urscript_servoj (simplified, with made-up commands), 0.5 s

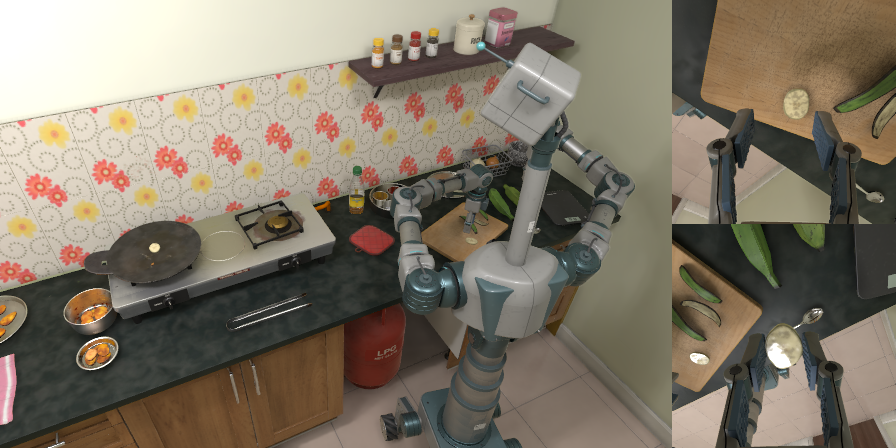R joints 113 53 -94 73 -82 103 -142, 561 -408 1062, 1 1 -100, -29 -96 -1, 32. L joints 100 -6 -92 72 96 -90 130, 473 -135 949, -1 1 -100, 79 -61 -2, 52. Torso joints 308. Base. Camera -793 650 2121, 75 -16 -64, -22 -98 0
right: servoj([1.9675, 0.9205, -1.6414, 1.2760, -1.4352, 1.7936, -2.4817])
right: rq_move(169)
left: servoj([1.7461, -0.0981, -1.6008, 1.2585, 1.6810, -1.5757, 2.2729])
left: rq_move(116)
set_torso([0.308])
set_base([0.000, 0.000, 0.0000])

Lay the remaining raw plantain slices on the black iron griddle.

right: servoj([1.9671, 0.9239, -1.6446, 1.2689, -1.4425, 1.7956, -2.4938])
right: rq_move(179)
left: servoj([1.6249, -0.1905, -1.6364, 1.1462, 1.5754, -1.5089, 2.2548])
left: rq_move(114)
set_torso([0.311])
set_base([0.000, 0.000, -0.0002])
